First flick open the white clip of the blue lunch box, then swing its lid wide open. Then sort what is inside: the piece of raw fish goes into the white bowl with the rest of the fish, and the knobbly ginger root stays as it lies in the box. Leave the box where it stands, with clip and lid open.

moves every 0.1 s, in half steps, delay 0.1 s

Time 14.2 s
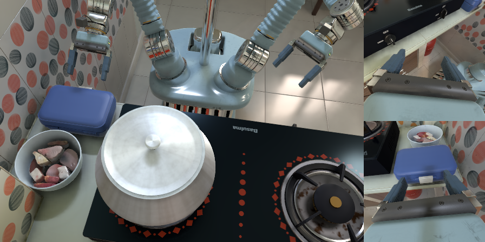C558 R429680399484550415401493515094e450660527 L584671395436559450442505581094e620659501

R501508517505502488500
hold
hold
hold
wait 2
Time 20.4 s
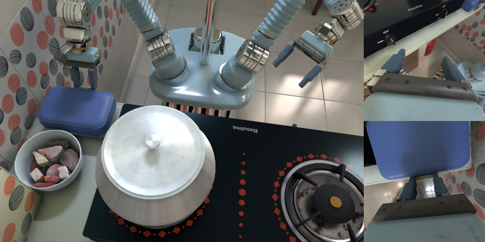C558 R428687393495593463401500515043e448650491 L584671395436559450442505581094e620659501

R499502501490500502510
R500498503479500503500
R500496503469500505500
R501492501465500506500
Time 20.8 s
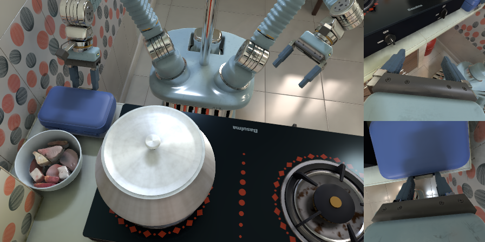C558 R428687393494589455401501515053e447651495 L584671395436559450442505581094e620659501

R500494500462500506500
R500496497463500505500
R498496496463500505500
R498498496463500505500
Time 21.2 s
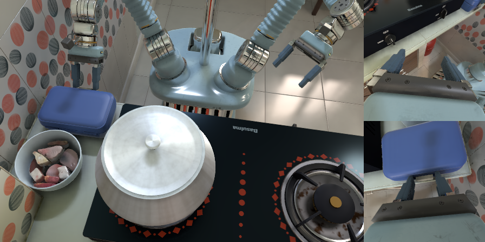C558 R428687393490574434401500515053e444655508 L584671395436559450442505581094e620659501

R500500494466500505500
R500502492473500503500
R500502494485500502500
hold
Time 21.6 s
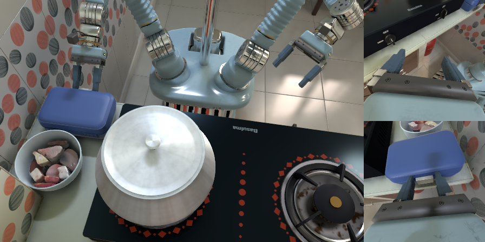C558 R427687391488558419401500515053e443658517 L584671395436559450442505581094e620659501

hold
hold
R501498499500500500460
R501498499500500500460
R500498500500500500460
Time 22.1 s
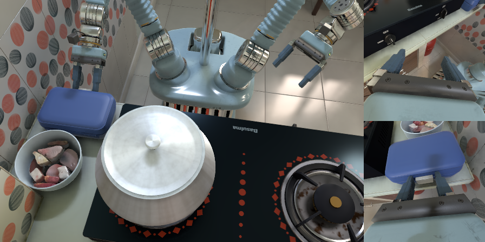C558 R427687391488557419401500515049e443658518 L584671395436559450442505581094e620659501

R500498500500500500490
R500498500500500500490
R500498500500500500490
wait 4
R500504503510500498500
R500508506521500497500
R500512506531500495500
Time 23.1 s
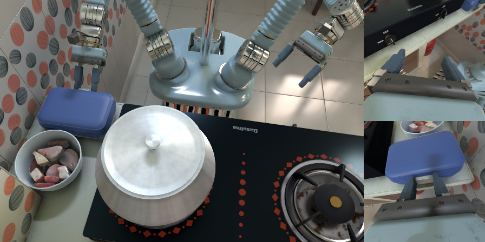C558 R427687391488558420401500515043e443658517 L584671395436559450441505581094e620659501

R499514507534500495500
R500514506537500495500
R499512507538500494500
R500510506535500494500
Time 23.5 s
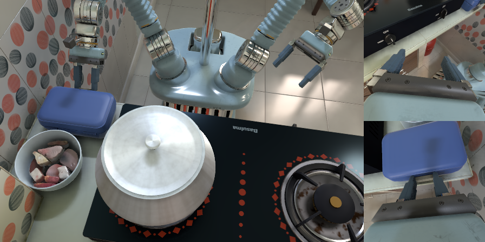C558 R427687392490573433401500515044e443655510 L584671395436559450441505581094e620659501

R500508506531500495500
R500508506521500497500
hold
hold
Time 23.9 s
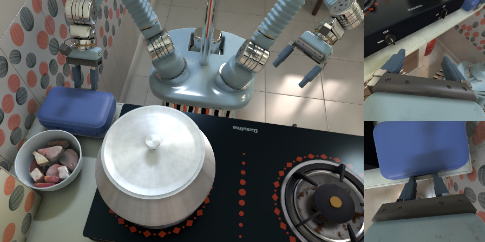C558 R428688393492584447401500515044e445653501 L584671395436559450441505581094e620659501

R500506503503500500510 L477496499500500500460
R500502503500500500500 L451496494500502500460
R499498501496500502500 L421496489500502500460
R499494501493500502500 L401496485500504503460
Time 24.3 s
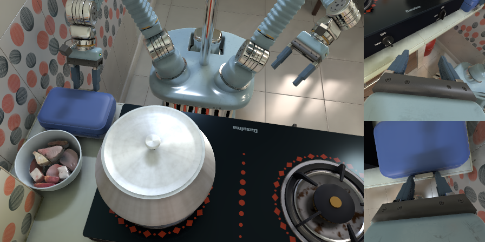C558 R428688393492584447401500515054e445653502 L580671395436559451442505581070e619658500

R500494503492500501500 L387496483500504503465
R501494501493500499500 L384494483500504503500
R500496500493500502500 L383494484
R500498500493500502500 L384494483499504501500
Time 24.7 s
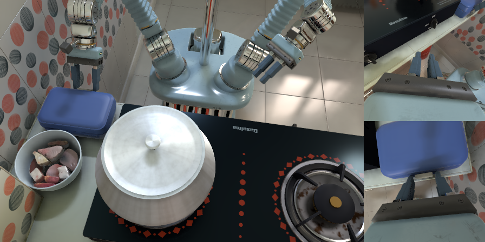C558 R428688393492582443401501515054e444654504 L558671391434559453444504583020e616655494

R500498503493500502500 L381494483500504503500
R501496501492500500500 L383494481499504504500
R501498501492500500500 L381494483499504504500
R501498501493500502500 L384494483
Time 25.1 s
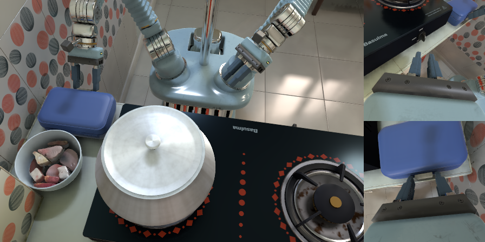C558 R428688393491578439401500515054e444654507 L534670387433558454446503584020e611650483

R501500501493500502500 L381492483500504503500
R500500500494500500500 L381492483
R500502497496500499500 L384494483499504504500
R501502499497500500500 L386494484499504504500
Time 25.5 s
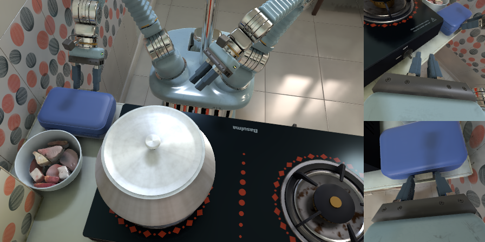C558 R427688393490575435401500515054e443655509 L510670383431558456448502585020e605648466

R501502499 L399494485499504504500e445500430
L411494485e434498457
L416492489499502501500e426496475
L406494486499502501500e415498472
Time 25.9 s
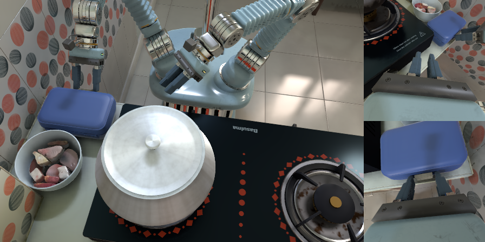C558 R427688392490574434401500515053e443656510 L489669380429556458450501587020e594647451

L393494485499504501500e402504469
L387494483499504501500e394510472
L386494481500504503500e384518477
L384494483e379526483
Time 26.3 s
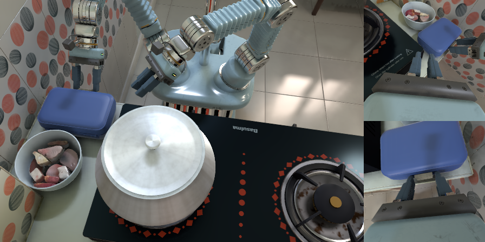C558 R427688392490574434401500515054e443656510 L468669376428556460452501588020e575648445

L383494481499504504500e377538479
L383494481e378554469
L393500479497502503500
L405520477497502503500
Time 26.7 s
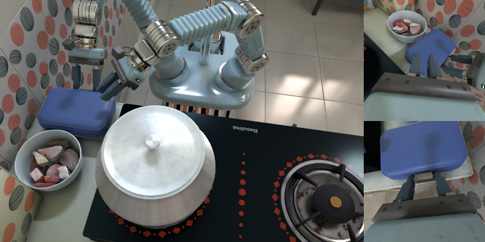C558 R427688392490574434401500515054e443656510 L444668372426556462454500589020e550656440

L425540476
L451550477500502503500
L472546483
L488536489
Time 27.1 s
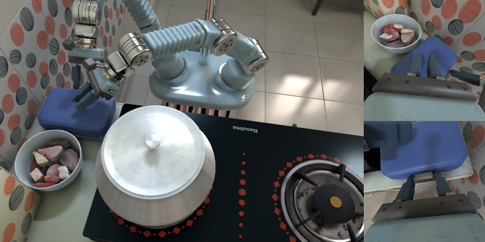C558 R427688392490574434401500515054e443656510 L427676368425555463456500590020e533669434

L497526497
hold
hold
L500520500
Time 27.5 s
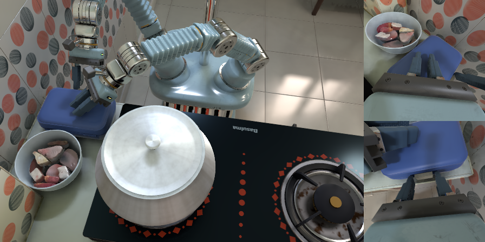C558 R427689392490574434401500515053e443655510 L426679367424553462456500590020e534669433

hold
hold
R501500496
R499500492
hold
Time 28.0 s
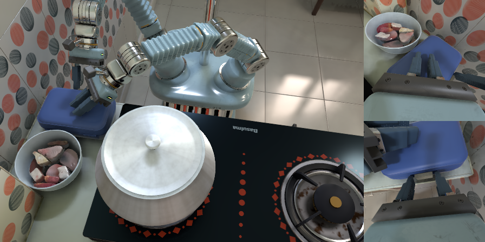C558 R427689392490574434401500515054e443655510 L426679367423552462456500590020e534668433

hold
hold
R500500494500500500460
R500500494500500500460
R501502496500500500460
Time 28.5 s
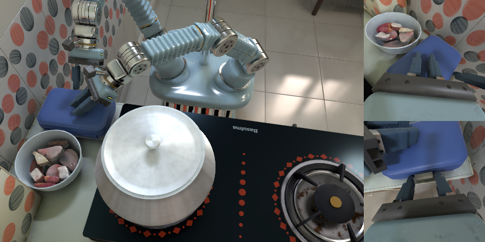C558 R427688392490574434401500515050e443655509 L426679367423552462456500590020e534668433

R503500497500500500490
R503500497500500500490
R503500497500500500490
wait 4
R503502500492500503500
R503504503483500504500
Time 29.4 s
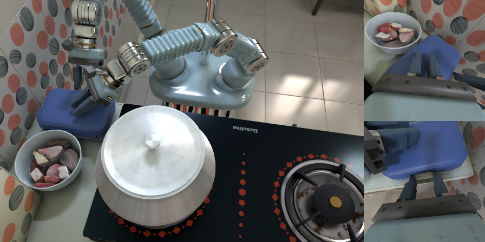C558 R427688392490574433401501515043e443655509 L426679367423552462456500590020e534668433

R503506508475500504500
R503508511475500504500
R505510515476500503500
R505512515482500502500
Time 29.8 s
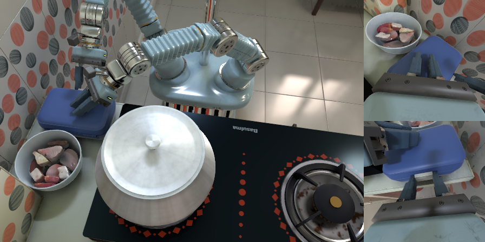C558 R427689392488560421401500515044e443658517 L426679367423552462456500590020e534668433

R504512514492500500500
hold
hold
R502512507500500500500
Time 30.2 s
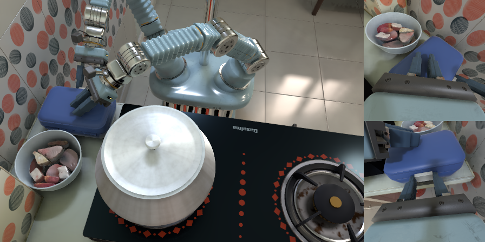C558 R428689393487552416401500515044e444660522 L426679367423552462456500590020e534668433

R502514510494500500500 L500522497
R501514511492500500500
R502516513492500501500 L500524500
hold
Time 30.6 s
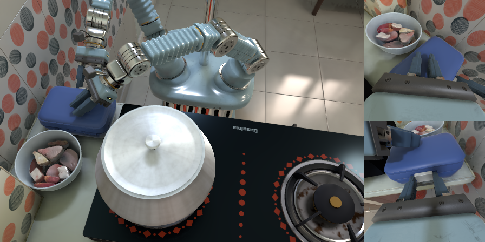C558 R428689393487545412401500515044e445661524 L426679367423552462456500590020e534668433

hold
hold
R502502504510500498510
R500492500515500498500
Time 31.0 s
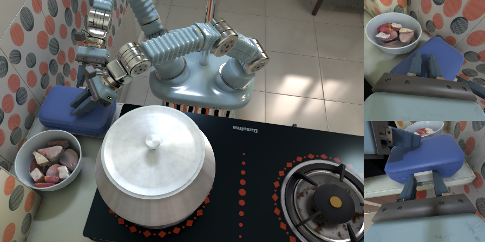C558 R428690394486543411401500515045e446661526 L426679367423552462456500590020e534668433

R499476492518500498500
R501478487521500497500
R502488486518500497500
R501496487
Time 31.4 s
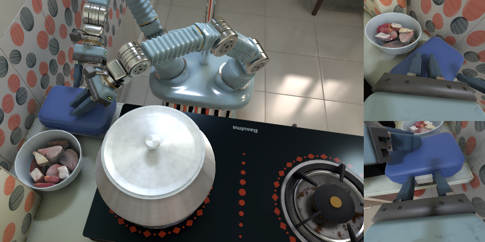C558 R427687393487555417401500515054e443660521 L426679367423552462456500590020e534668433

hold
R501500490
R501500493
hold
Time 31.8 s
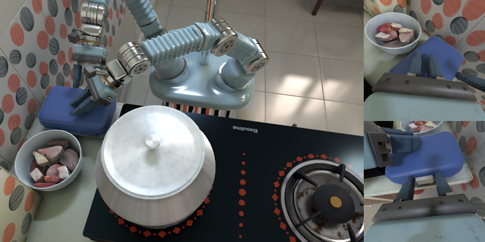C558 R427687392487557419401500515054e443659519 L426679367423552462456500590020e534668433

hold
R501498493500500500460
R502496491500500500460
R501498493500500500460
hold
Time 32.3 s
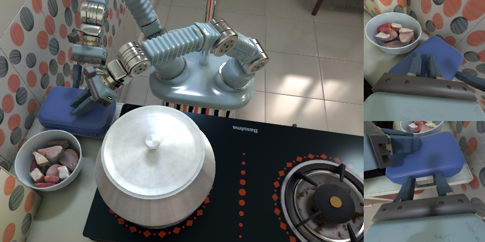C558 R427686392488558419401500515054e443659518 L426679367423552462456500590020e534668433

hold
R501500496497498500460
R501500496497498500490
R501500496500500500490
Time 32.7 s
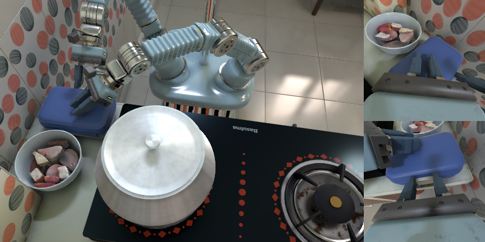C558 R427686391488557419401500515044e443659518 L426679367423552462456500590020e534668433

R501500496500500500490
hold
hold
R501504499510500498500
R501506501521500497500
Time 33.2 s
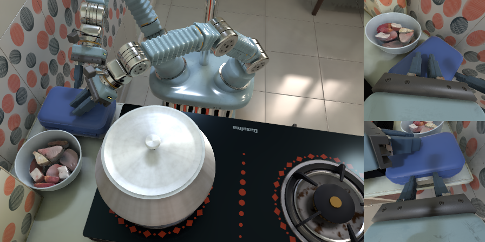C558 R427686391488558419401500515044e443659518 L426679367423552462456500590020e534668433

R502510504531500495500
R502512507537500495500
R502512507541500493500
R503512508542500495500
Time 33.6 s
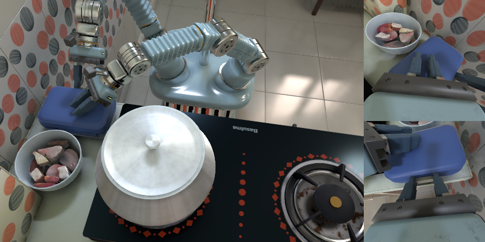C558 R427687392489570430401500515044e443656511 L426679367423552462456500590020e534668433

R503512508541500493500
R502510510541500493500
R503510508538498494500
R502510507534498495500
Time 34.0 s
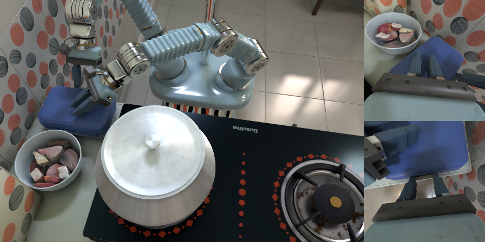C558 R428687393492586450401500516044e445652499 L426679367423552462456500590020e534668433

R502508507522498496500
hold
hold
hold
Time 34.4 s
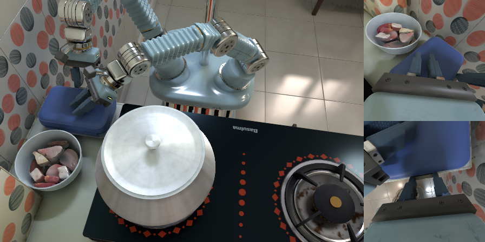C558 R428687393494592462401500515044e447651491 L426679367423552462456500590020e534668433

R502498518496500499510
R506488529486502501506
R506486529478508491500
R506490514475514483500
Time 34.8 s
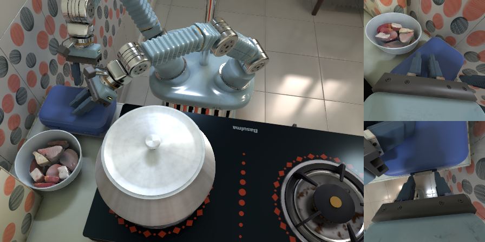C558 R428686397494590456401501517049e446652497 L426679367423552462456500590020e534668433

R504498504476518476500
R504500501476518476500
R504502501477520474500e474524541
R506502500477520474500e464532540
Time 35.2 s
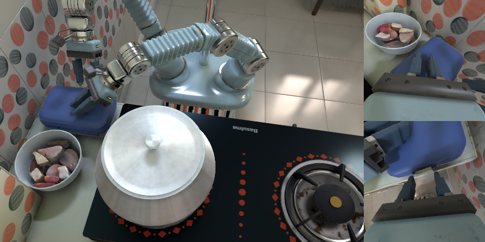C558 R429686398501581442406521527049e443655507 L426679367423552462456500590020e534668433

R504502498477520474500e460538539
R503504500477520474500e461540538
R503502500477520474500e461542538
R503502500477520474500e462542536
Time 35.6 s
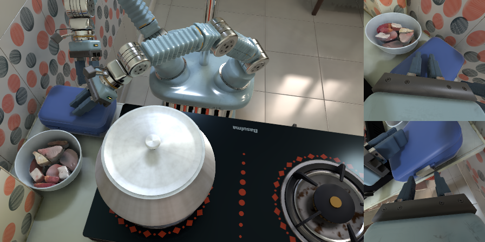C558 R429687398506570429417543535049e435662516 L426679367423552462456500590020e534668433

R503500500477520474500e465544533
R503502500477520474500
R503502500477520474500
R503500500479520476500
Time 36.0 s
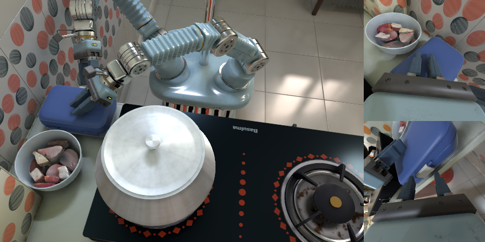C558 R430688397506556418432563537049e429670523 L426679367423552462456500590020e534668433

R500500500477520474500e507514531
R500500500477520474500e503518530
R499502501477520474500
R500500500476520476500
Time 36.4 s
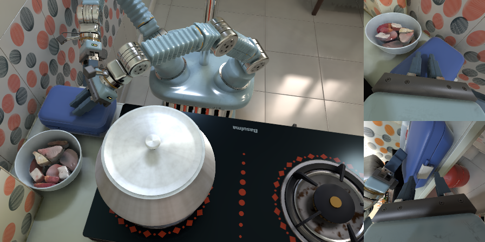C558 R430688397503541409450579535049e431673529 L426679367423552462456500590020e534668433

R499500501476520476500
R500502503477520474500
R499502501477520474500
R497502500477520474500
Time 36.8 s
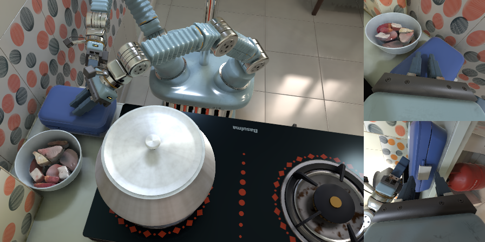C558 R429689398495526404470592526049e440670533 L426679367423552462456500590020e534668433

R499502499477520474500
R499502499477518474500e566454473
R497502495476516476500
R497502489476512479500
